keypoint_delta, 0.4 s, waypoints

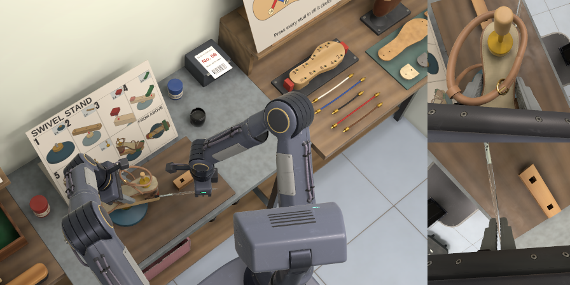R 31 1677 750, 1 100 -1, -8 1 100, 5. L -183 1664 736, 49 87 12, 23 0 -97, 51. Base. Camera 2590, 4 88 48, 100 -4 0

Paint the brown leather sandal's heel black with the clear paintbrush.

R487502565504500510490499495 L500500500496500516505501481 B500500500
